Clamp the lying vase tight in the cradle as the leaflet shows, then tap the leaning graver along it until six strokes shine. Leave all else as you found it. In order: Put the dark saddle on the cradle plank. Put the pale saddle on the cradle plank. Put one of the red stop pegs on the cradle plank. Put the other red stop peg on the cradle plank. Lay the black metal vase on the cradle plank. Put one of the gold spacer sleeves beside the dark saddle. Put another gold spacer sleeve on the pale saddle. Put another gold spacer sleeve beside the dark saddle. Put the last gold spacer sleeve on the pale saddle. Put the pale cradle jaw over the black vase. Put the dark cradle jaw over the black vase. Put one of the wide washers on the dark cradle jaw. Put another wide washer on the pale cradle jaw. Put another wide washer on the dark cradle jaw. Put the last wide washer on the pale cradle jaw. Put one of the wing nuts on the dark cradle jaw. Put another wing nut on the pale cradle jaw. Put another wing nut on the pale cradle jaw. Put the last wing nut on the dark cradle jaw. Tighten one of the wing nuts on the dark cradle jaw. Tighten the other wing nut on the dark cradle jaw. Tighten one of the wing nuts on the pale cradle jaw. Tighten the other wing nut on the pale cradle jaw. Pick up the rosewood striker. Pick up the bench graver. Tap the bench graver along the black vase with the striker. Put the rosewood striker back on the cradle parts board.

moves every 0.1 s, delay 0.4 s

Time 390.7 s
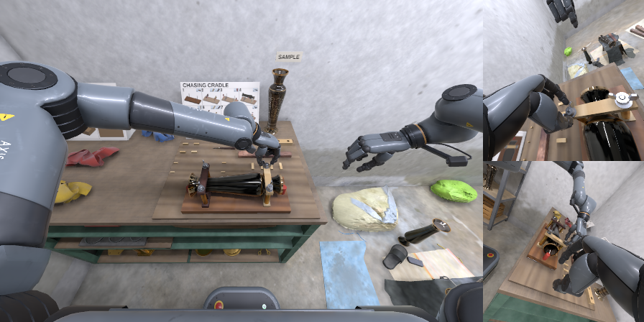C547 R588596332476597504405476517020t517521624i526572625m506544575r487541566e624530246 L522611353500600500407500464013t517474624i525433625m506456575r487460567e425530306 E500547

L501500500500518500500t500499500i500501500m500499500r500501500
L500499500500518499500t501496499i500503499m500500499r500500499
L500498500500519499500t500492498i499506498m500500497r500500498e504516504
L501499500500519500500t500490497i499509497r500500497
L501499500500519500500t499491498m500500497r500500497
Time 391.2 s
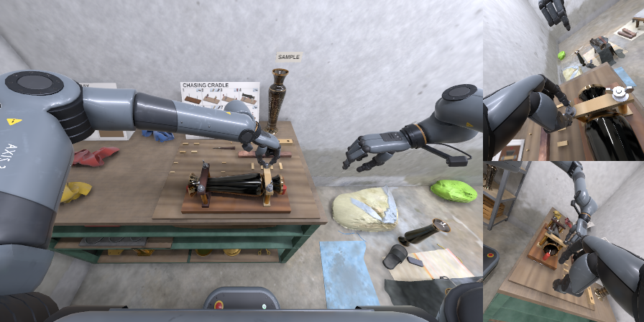C547 R588596332476597504405476517020t517521624i526572625m506544575r487541566e624530246 L522611353499600500403499477007t517470623i525438624m506456574r487460566e425533307 E500547

L501498500500519499500m500500497r500500497
L501498499500519499500m500500497r500500497
L501499498500518500500t495491498m500500497r500500497
L500499498500515500500t495490498m500500497r500500497
L500499498500511500500t495491498i499508498m500500497
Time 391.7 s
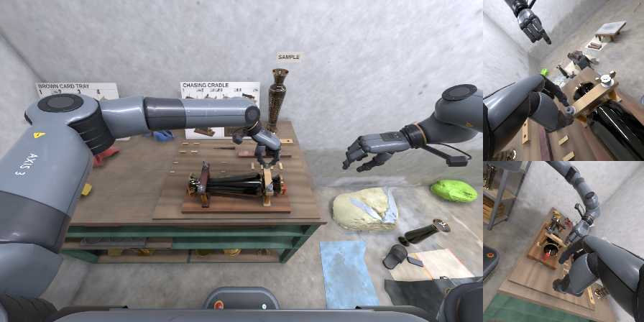C547 R588596332476597504405476517020t517521624i526572625m506544575r487541566e624530246 L522611353500600500401500510007t521471623i525438624m506456571r487460563e427542309 E500547

L499499498500508500500m500500497r500499498
L499499498500507500500t494492498i499507499
L499499498500507500500t493493498i499506498m500499499r500499499
L499499499500498500500t493494498i500505498m500499500r500499500
Lm500500501r500499501
